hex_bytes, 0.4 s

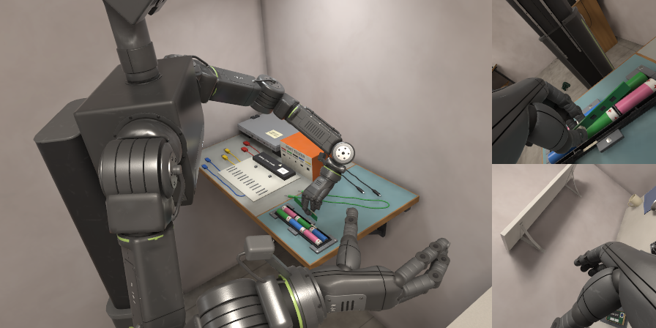R 130 303 315, 59 -13 79, 81 9 -59, 81, tips 13 -10 103, 18 89 104, 3 90 105, -11 90 102, -24 88 86. L 108 742 896, -12 99 -1, 83 10 55, 3, tips 12 -30 104, 20 -46 105, 5 -46 105, -9 -36 47, -18 -35 43. Base. Camera 805, -7 52 85, 99 12 0

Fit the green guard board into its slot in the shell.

7FF80480080080080000080080080080080080080080080080080080080080080081D8219018BB7DA810FFF800800800800800800800800800800800800800800800800800800
